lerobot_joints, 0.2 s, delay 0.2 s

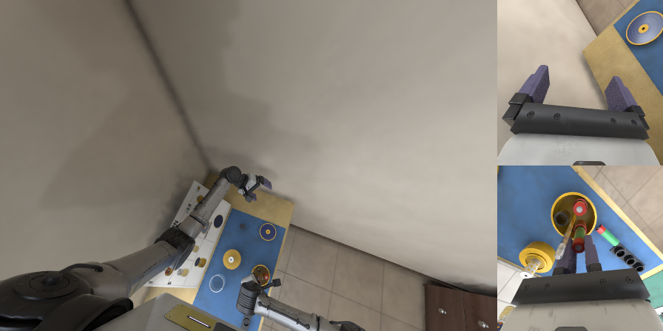R joints 7 21 -95 95 -3 -82 -44, 96 -57 97, 15 -13 -98, -66 -75 0, 17. L joints 10 2 -11 74 58 -74 34, 460 51 209, 7 -80 -59, -56 46 -69, 94. Torso joints 689. Base. Camera 216 21 1014, 39 15 -91, 35 -94 0
{"right_j1.pos": 7.1, "right_j2.pos": 20.8, "right_j3.pos": -94.7, "right_j4.pos": 95.2, "right_j5.pos": -2.7, "right_j6.pos": -82.2, "right_j7.pos": -44.1, "right_grip.pos": 18, "left_j1.pos": 9.7, "left_j2.pos": 2.3, "left_j3.pos": -11.0, "left_j4.pos": 74.1, "left_j5.pos": 58.1, "left_j6.pos": -74.0, "left_j7.pos": 34.3, "left_grip.pos": 100, "t1.pos": 689.0, "forward.pos": 0.0, "left.pos": 0.0, "turn_left.pos": 0.0}

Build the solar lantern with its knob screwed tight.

{"right_j1.pos": 6.9, "right_j2.pos": 19.0, "right_j3.pos": -94.9, "right_j4.pos": 88.6, "right_j5.pos": -2.9, "right_j6.pos": -77.3, "right_j7.pos": -43.6, "right_grip.pos": 0, "left_j1.pos": 9.7, "left_j2.pos": 2.3, "left_j3.pos": -11.0, "left_j4.pos": 74.1, "left_j5.pos": 58.2, "left_j6.pos": -74.0, "left_j7.pos": 34.3, "left_grip.pos": 100, "t1.pos": 688.9, "forward.pos": 0.0, "left.pos": 0.0, "turn_left.pos": 0.0}
